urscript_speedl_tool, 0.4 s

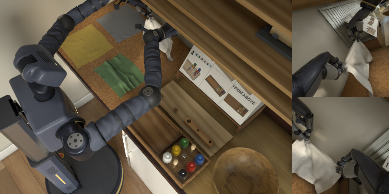R 123 1130 1032, 26 92 30, 59 -40 70, 0, tips 15 39 125, 24 51 126, 8 49 126, -10 43 56, -22 42 51. L 12 1139 1178, 41 91 -7, -90 42 15, 0, tips 20 -53 120, 22 -62 127, 5 -42 119, -10 -43 56, -22 -42 51. Base. Camera 1332, 0 87 50, 100 0 0

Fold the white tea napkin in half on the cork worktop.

speedl(in_tool([0.008, -0.062, 0.016, 0.14, 0.00, -0.02]), a=5) # right
rq_move(255) # right
set_thumb([0.000, 0.000, 0.000]) # right
set_index([0.000, 0.000, 0.000]) # right
set_middle([0.000, 0.000, 0.000]) # right
set_ring([0.000, 0.000, 0.000]) # right
set_little([0.000, 0.000, 0.000]) # right
speedl(in_tool([0.041, 0.049, 0.023, -0.06, 0.04, 0.07]), a=5) # left
rq_move(255) # left
set_thumb([0.000, 0.000, 0.000]) # left
set_index([0.000, 0.000, 0.000]) # left
set_middle([0.000, 0.000, 0.000]) # left
set_ring([0.000, 0.000, 0.000]) # left
set_little([0.000, 0.000, 0.000]) # left
set_base([0.000, 0.000, 0.000])
